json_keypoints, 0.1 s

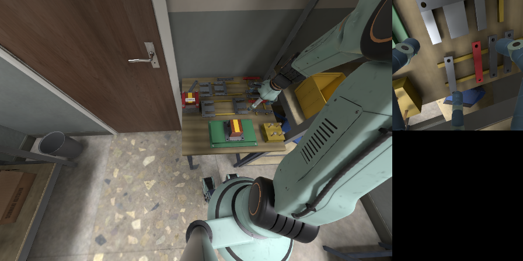R 415 -165 943, 23 5 -97, 65 -75 12, 106, tips 0 -61 147, 52 31 146, -53 30 147. Base. Camera 33 202 1492, 42 -6 -91, -13 -99 0
{"arm": {"points": [387.2, -170.8, 1059.9, 374.1, -118.1, 935.8, 456.2, -211.9, 950.9], "thumb": [0.0, -61.0, 146.6], "index": [52.4, 30.5, 146.4], "middle": [-52.7, 30.4, 147.0]}, "base": [0.0, 0.0, 0.000]}

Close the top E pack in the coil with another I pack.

{"arm": {"points": [387.0, -170.7, 1060.4, 367.3, -108.4, 934.8, 463.0, -222.7, 952.9], "thumb": [0.0, -75.0, 146.6], "index": [65.4, 37.5, 146.4], "middle": [-65.2, 37.4, 146.5]}, "base": [0.0, -0.1, 0.000]}
